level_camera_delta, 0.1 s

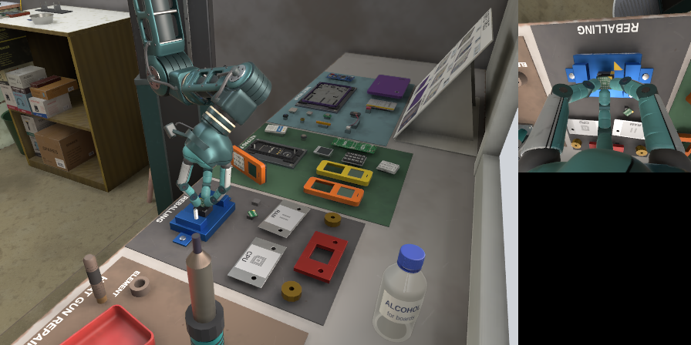R -109 461 641, -14 99 -5, 84 14 52, 12, tips 0 -16 153, 16 9 153, -7 4 152. Base. Camera 518, 0 53 85, 100 0 0

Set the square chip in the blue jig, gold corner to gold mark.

R500501501500500500488t500502499i497499499m501499499
